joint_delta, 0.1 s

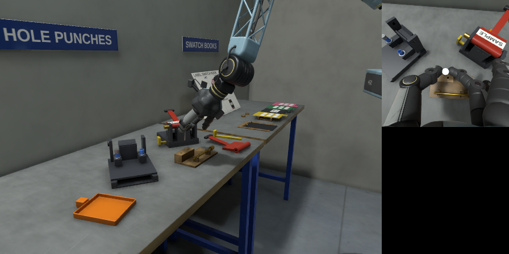R joints 2 46 16 121 -135 36 -118, 771 66 125, 65 -17 -74, -25 -97 0, 10, tips 0 -18 175, 30 111 168, 0 16 178, -30 108 171. Torso joints 614. Base. Camera 488 941 378, 28 -92 -26, -96 -29 -1

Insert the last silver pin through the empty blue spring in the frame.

R463490482461554459444490t500509496i500492505m500485494r500501499
